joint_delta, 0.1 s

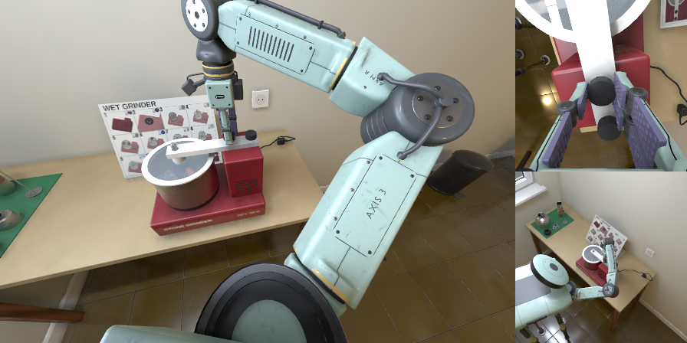R joints 40 118 -67 103 123 -104 152, 618 144 1072, 0 -1 -100, 98 18 0, 30. Torso joints 618. Base. Head 8 47. Camera 235 11 1347, 68 9 -73, 14 -99 0

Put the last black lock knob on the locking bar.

R500500500500500500500511 B500500500 E501500
